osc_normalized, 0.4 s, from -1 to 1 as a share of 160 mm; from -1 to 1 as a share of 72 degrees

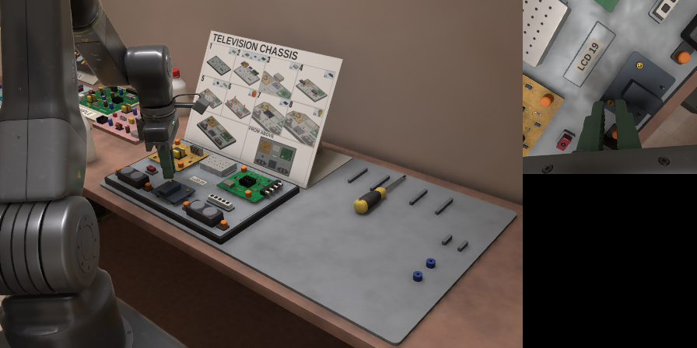R 451 260 766, 0 0 -100, -76 -65 0, 11. Base. Camera -167 -620 1355, 61 61 -50, 68 -73 -7

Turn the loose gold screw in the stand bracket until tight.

[-0.002, -0.005, 0.001, 0.000, 0.000, 0.694, 0.80, 0.000, 0.000, 0.000]
